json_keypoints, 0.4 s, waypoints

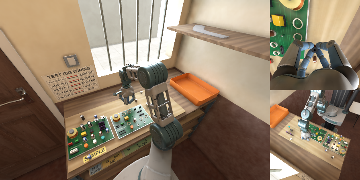R 575 -96 74, 1 0 -100, 82 -57 1, 16, tips 0 -18 157, 17 0 157, 0 17 157, -19 0 157. Base. Camera 16 124 714, 67 -35 -65, -46 -89 0
{"arm": {"points": [574.0, -95.5, 193.6, 559.8, -85.5, 73.5, 589.7, -106.1, 73.7], "thumb": [0.0, -18.4, 157.0], "index": [16.8, 0.0, 157.4], "middle": [0.0, 16.8, 157.3], "ring": [-18.5, 0.0, 156.7]}, "base": [0.0, 0.0, 0.000]}

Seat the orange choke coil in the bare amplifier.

{"arm": {"points": [482.6, -83.6, 199.8, 474.6, -77.1, 79.7, 491.3, -90.3, 79.8], "thumb": [0.0, -8.9, 152.5], "index": [1.8, 0.0, 149.9], "middle": [0.0, 1.8, 149.8], "ring": [-5.5, 0.0, 150.2]}}
